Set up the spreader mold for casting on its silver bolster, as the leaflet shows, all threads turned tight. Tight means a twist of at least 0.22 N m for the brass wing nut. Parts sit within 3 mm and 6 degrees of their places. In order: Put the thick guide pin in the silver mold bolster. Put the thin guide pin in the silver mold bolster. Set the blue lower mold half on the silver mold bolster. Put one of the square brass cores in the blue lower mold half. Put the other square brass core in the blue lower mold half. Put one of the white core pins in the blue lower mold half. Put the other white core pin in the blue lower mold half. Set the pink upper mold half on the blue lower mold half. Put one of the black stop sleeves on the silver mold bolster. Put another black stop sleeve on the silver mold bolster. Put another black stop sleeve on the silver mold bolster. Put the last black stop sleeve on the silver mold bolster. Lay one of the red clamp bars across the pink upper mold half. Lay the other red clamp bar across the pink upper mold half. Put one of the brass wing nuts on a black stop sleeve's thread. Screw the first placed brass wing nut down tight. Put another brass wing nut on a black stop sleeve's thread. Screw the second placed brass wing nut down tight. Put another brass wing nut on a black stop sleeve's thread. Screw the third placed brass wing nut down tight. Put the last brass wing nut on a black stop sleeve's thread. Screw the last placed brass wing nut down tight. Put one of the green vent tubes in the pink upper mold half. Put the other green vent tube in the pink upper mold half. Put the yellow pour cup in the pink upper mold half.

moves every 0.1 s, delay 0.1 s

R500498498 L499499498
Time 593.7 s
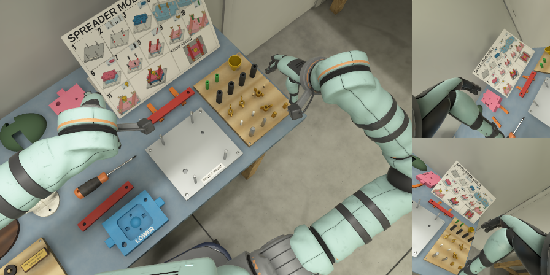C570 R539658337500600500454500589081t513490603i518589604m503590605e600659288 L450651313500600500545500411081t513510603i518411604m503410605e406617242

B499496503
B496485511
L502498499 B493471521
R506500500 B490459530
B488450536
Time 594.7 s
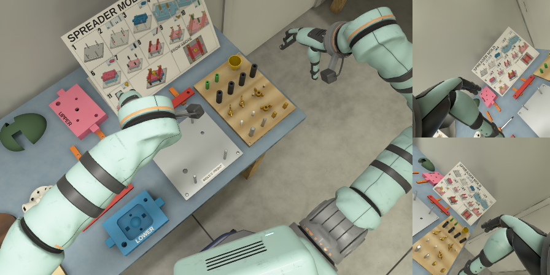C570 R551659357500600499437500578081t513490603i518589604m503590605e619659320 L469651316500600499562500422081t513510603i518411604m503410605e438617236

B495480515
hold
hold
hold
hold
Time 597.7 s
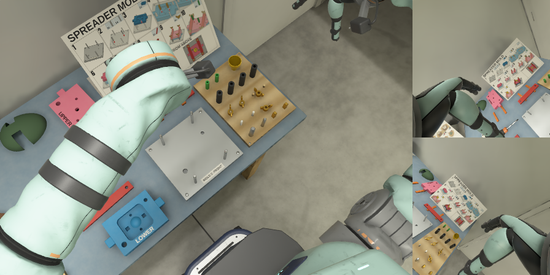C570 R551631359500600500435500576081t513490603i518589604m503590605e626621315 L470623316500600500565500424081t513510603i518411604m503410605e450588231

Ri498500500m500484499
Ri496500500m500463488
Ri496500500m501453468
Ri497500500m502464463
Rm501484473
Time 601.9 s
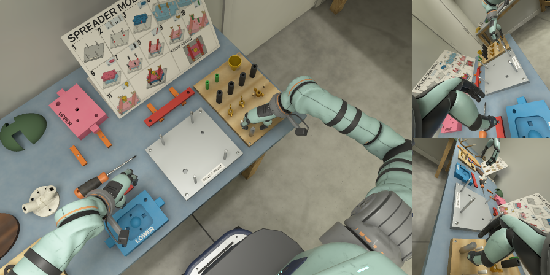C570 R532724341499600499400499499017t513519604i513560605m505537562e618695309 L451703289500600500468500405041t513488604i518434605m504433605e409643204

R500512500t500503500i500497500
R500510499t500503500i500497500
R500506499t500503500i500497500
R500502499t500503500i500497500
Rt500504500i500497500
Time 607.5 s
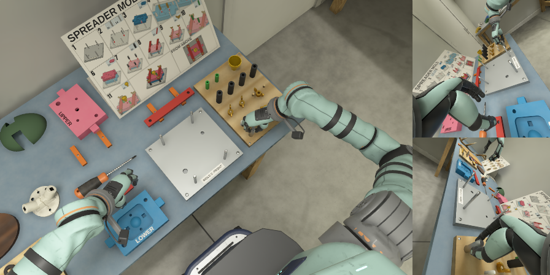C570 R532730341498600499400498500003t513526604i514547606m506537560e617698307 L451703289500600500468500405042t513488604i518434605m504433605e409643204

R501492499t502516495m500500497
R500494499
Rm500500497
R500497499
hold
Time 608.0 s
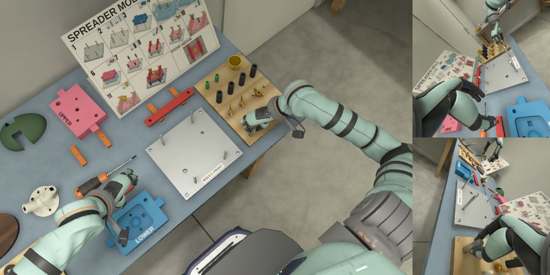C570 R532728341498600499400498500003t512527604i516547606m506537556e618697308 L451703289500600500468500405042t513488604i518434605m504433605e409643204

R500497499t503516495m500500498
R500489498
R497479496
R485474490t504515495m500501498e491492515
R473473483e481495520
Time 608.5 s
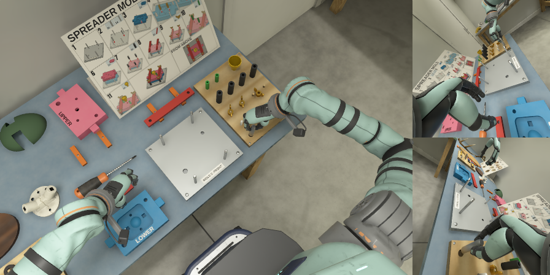C570 R529721339498600500400498500003t512527604i516547606m506537554e617694312 L451703289500600500468500405042t513488604i518434605m504433605e409643204

R463479478e472499521
R457488474e464505519
R454493472500500500500e458509515
R454496471e455510512
R454497472499499500500e452510509
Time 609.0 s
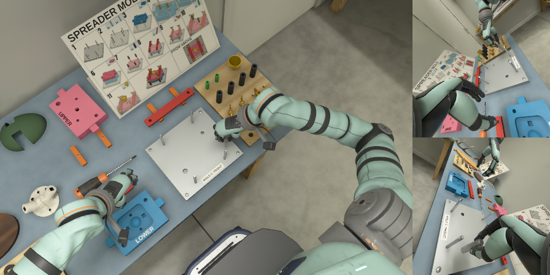C570 R506715326500600500400500500003t513527604i516547606m506538553e597696321 L451703289500600500468500405042t513488604i518434605m504433605e409643204

R455499472e451511505
R458502474500500500500t504516495e455510500
R464506477e462510495
R472512482e472512490
R482517487
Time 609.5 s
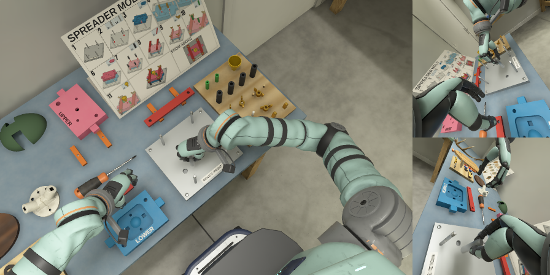C570 R485718313501600499400501499003t514527605i516547606m506538553e575702321 L450703289500600500468500405042t513488604i518434605m504433605e409643204

R491517493
R497514497
R500508499
hold
hold
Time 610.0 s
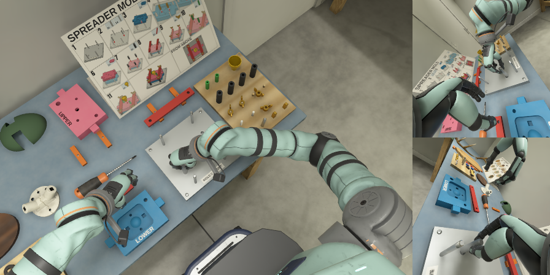C570 R482725312500600499400500499003t515527605i516547606m506538553e574705317 L451703289500600500468500405042t513488604i518434605m504433605e409643204

hold
R501499500503500501500
R501499501505500502500
R501500501503500502500
R501501500
R501502499
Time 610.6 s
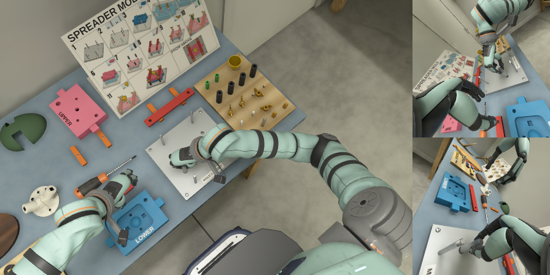C570 R482726313498600503400498499003t515527605i516547606m506538553e575706316 L451703289500600500468500405042t513488604i518434605m504433605e409643204

R501502499
R501503500
R501505500
R501505499
R501504499t504516495
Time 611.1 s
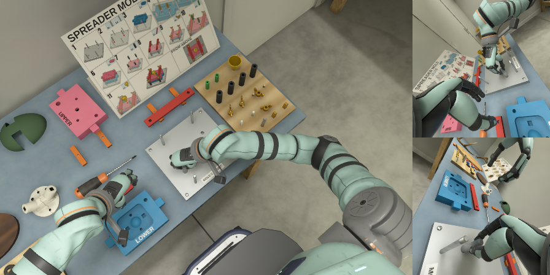C570 R482728313498600503400498499003t515527605i516547606m506538553e576707315 L451703289500600500468500405042t513488604i518434605m504433605e409643204

R501502499
hold
hold
Rt501508498i500492497
R500498499t499500500i500499500
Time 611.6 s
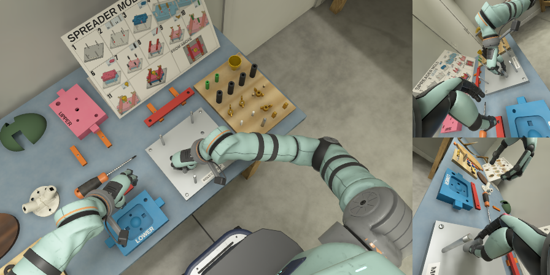C570 R482729312498600503400498499003t516527605i516547606m506538553e576707315 L451703289500600500468500405042t513488604i518434605m504433605e409643204

Rt500499500i500501500
R501498500t500498500i500501500
R501498500t500498500i500502500
R501496499t500498500i500502500
R501489499t499493499i499510499m500499503
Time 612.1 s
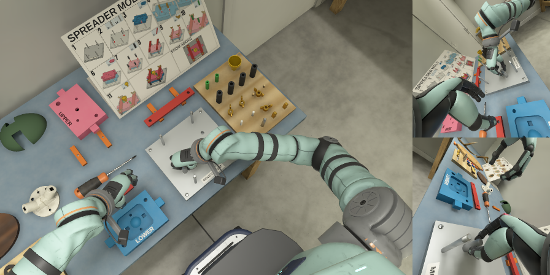C570 R482729313498600503400498499008t515524605i516550606m506538553e576707315 L451703289500600500468500405042t513488604i518434605m504433605e409643204

R502480500t498493499i498511499m500500505
R507472504t498495500m500500505
R515469509i498504500m500500505e507487514
R527476516t499500500m500499504e521487511
R537486521499500500500m500499504e535488507
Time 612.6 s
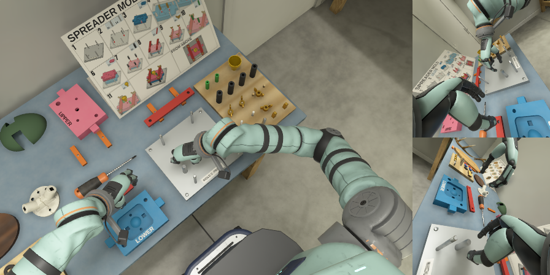C570 R487717315497600503400497499019t514517605i513561605m506537559e580701321 L450703289500600500468500405042t513488604i518434605m504433605e409643204

R543494525e542489502
R544500526499500499500e544490498
R544502526499500499500e542489495
R543502526e540489492
R543502526499500499500e538488490
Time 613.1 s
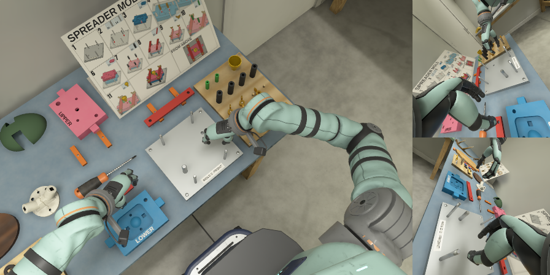C570 R510716329498600502400498499018t513518604i513561606m506536562e604696319 L451703289500600500468500405042t513488604i518434605m504433605e409643204

R543502526e534488489
R543502526499500499500e531488489
R543502525e527489488
R539505523e522492488
R534508520e515496489
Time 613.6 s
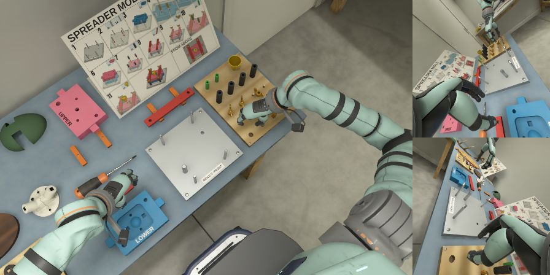C570 R533717344498600500400498499018t513518604i513561606m506536562e621690312 L451703289500600500468500405042t513488604i518434605m504433605e409643204

R522512513499500499500
R510513505
R503508501
hold
hold
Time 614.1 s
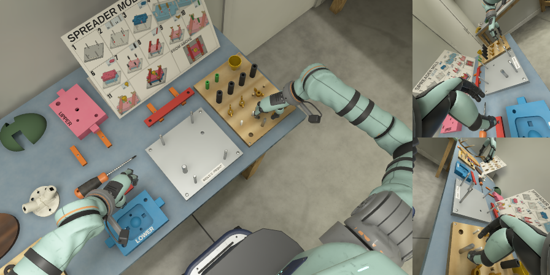C570 R541723349498600499400498499018t513518604i513561606m506536562e623691309 L451703289500600500468500405042t513488604i518434605m504433605e409643204

R500499498
Rt500502500i500497500
R500502499501500500500t500504500i500495500
R500506499i500494500
R500510498t500504500i500494500
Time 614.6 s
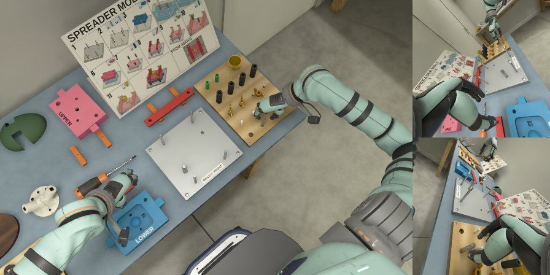C570 R541725349499600500400499499013t513521604i513557606m506536562e622692309 L451703289500600500468500405042t513488604i518434605m504433605e409643204

R500511498t499504500i500494500
R500509498t499504500i500494500
R500506499t499504500i500494500
R500503499t500504500i501494500
Rt500504500i501494500
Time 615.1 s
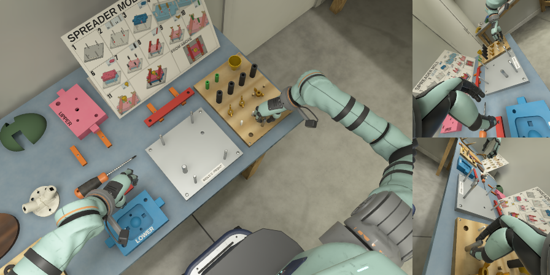C570 R541730349499600500400499499003t512526604i513548606m506536562e622694307 L451703289500600500468500405042t513488604i518434605m504433605e409643204

Rt500504500i501494499
Rt500502499i500496498
Rt501506498i501493497m500500499
R500497499t501511497i502490496m500500497
R500490499t502511497i502489496
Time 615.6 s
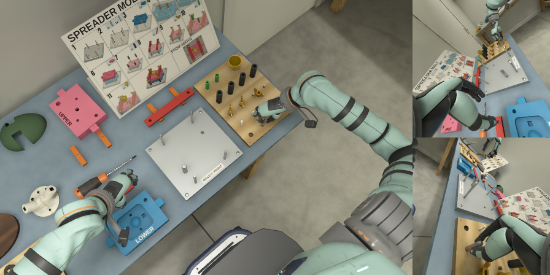C570 R541730349499600500400499499001t512527604i514545605m506536561e622694307 L451703289500600500468500405042t513488604i518434605m504433605e409643204

R499481499m500500497
R490474497m500500497e497492512
R478471496t501511497
R466478495m500500497
R458489493
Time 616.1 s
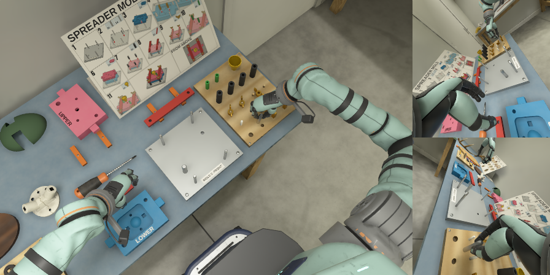C570 R532718348499600500400499499000t512528604i514545605m506536557e617690315 L451703289500600500468500405042t513488604i518434605m504433605e409643204

R454497492
R452501492500501501500m500500498e460514513
R452503492e457515510
R452504491e457513508
R455506492t502510497m500501498e459511506
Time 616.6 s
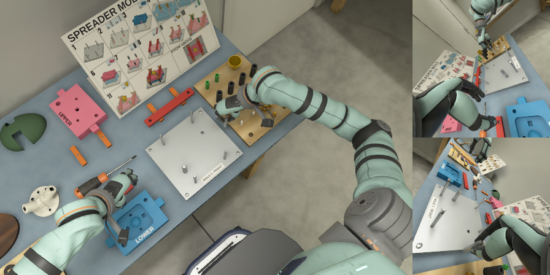C570 R506720344499600499400499500000t512528604i514545606m506537554e596695323 L451703289500600500468500405042t513488604i518434605m504433605e409643204

R462507493e464510502
R476510495
R490511497
R498507499
R500502499
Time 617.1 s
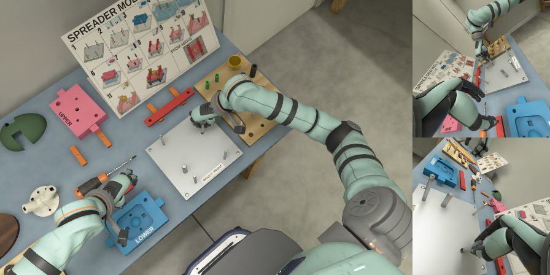C570 R495725342499600500400499500001t512528604i514545606m506538553e586699322 L451703289500600500468500405042t513488604i518434605m504433605e409643204

hold
hold
R499500499500500499500
R499501499500500498500
R500502499
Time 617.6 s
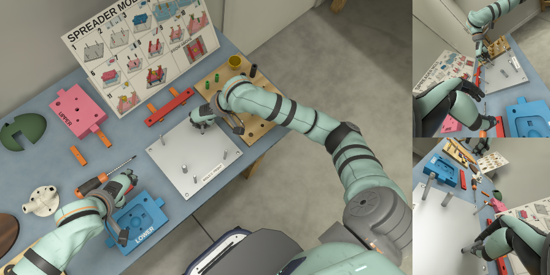C570 R494726342500600499400500500001t512528604i514545606m506538553e585699323 L451703289500600500468500405042t513488604i518434605m504433605e409643204

R500503499
R501504499
R501505499
R500505499
R500505499
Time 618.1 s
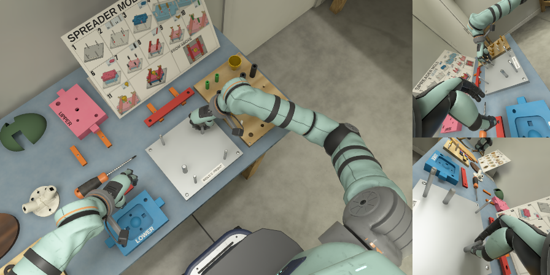C570 R494729342500600500400500500001t512528604i514545606m506538553e585700322 L451703289500600500468500405042t513488604i518434605m504433605e409643204

Rt503511496
R501500499
hold
hold
Rt501508498i501492497 L498498495500496499500t500501500i500499500m500499500
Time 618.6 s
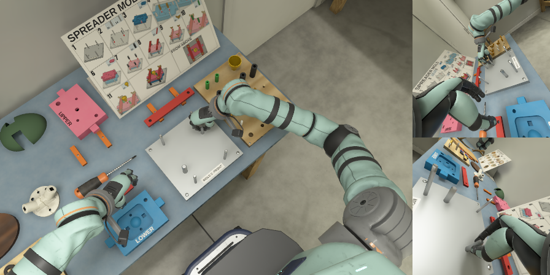C570 R494730342500600500400500500001t513528604i514545606m506538553e585701321 L451703289500600500468500405042t513488604i518434605m504433605e409643204

R500498499t500503499i500497499 L494500490500490498500
R500497499t500499500i500501500 L489511482499482497500
Rt500499500i500501500 L484522474499475495500t500501500
Rt500498500i500502500 L481528470500471494500
R501495499t501498500i500502500 L480530469500469494500
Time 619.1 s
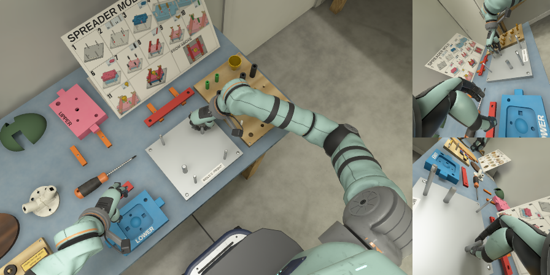C570 R494730342500600500400500500004t512526604i514547606m506538553e585701321 L444712278508600501505500400043t513489604i518433605m504432605e408648192

R501487499t501494500i500507500m500500501 L480530469501469494500
R500481498500501500500t500489500i499513500m500500502 L481530470502469495500
R494479488498505500500t500485500i499517500m500499506 L483530471502470495500
R488482476497511500500i499514500m500499504 L485528474502473495500
R483489467497515501500t500495500m500500505e485509494 L489522481502482497500
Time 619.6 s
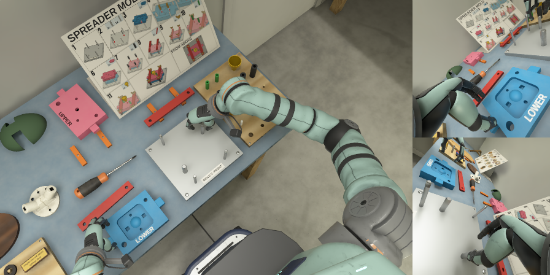C570 R491721337500600497400501508026t513512604i513564606m506537557e583698324 L434728263516598510557499418044t513489604i518433605m504432605e410659176

R480496462496517501500m500500505e481515488 L494516489501490499500
R480499461496518501500e478516486 L498508496
R480499461496518502500
R480499461496518502500 L501499500
R480499461496519502500
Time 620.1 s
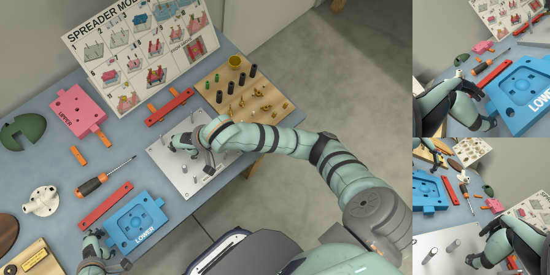C570 R480721316496599491409500541028t513511604i512567606m506537562e571707316 L432733260516598513564499423044t513489604i518433605m504432605e411662174

R481500461496519503500
R481502461496518503500
R481505461497517503500
R483509464497516503500e477510472
R487514471498513502500e485501489
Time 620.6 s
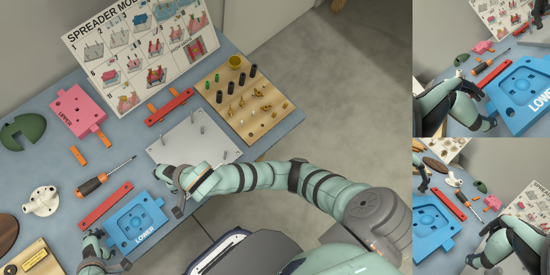C570 R469724295487598487428500569028t513511604i512567606m506537562e556715300 L432733260516598513564499423044t513489604i518433605m504432605e411663174

R491518479499510502500e492496502
R496519489e498497505
R499517496499502501500e502499503
R501509499
hold
